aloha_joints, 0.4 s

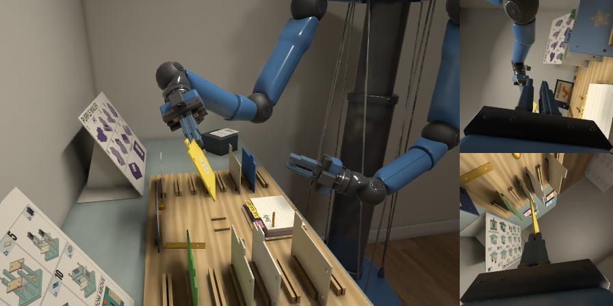R joints 26 27 92 58 -95 -29, 640 -274 268, 52 69 -51, -53 72 44, 2. L joints -30 -8 84 125 -53 -37, 388 -132 160, 27 -92 29, 15 -26 -95, 16. Torso joints 707. Base. Camera 1171 103 489, -82 -45 -36, -49 87 1
[-0.524, -0.139, 1.469, 2.173, -0.923, -0.651, 0.17, 0.445, 0.464, 1.603, 1.012, -1.661, -0.510, 0.02, 0.707, 0.000, 0.000, 0.000]

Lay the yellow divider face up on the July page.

[-0.375, 0.000, 1.432, 2.159, -1.190, -0.655, 0.17, 0.509, 0.312, 1.906, 1.231, -1.818, -0.164, 0.00, 0.707, 0.000, 0.000, 0.000]
